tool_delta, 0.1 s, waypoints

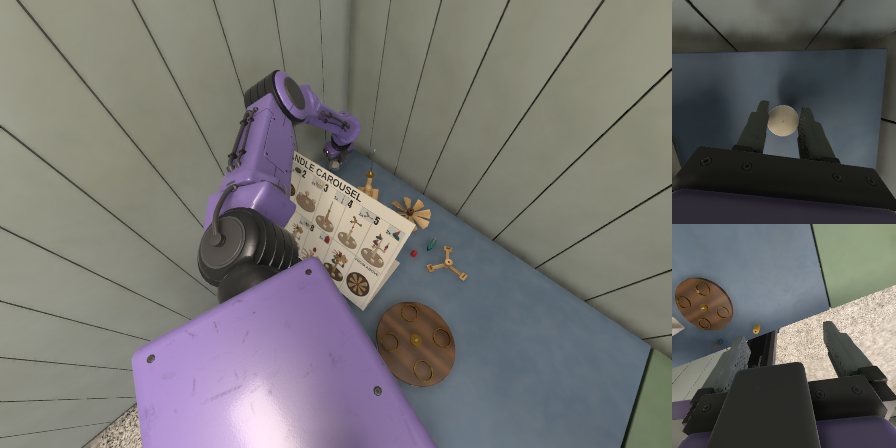R 379 356 -141, 0 100 0, 52 0 -85, 94. L -7 655 728, -17 94 29, 85 -1 52, 37. Base. Head 59 56. Camera 710, 0 83 56, 100 0 0

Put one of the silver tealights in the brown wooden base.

R499501500500500500500 L515501439501500500495 B500500500 E497500
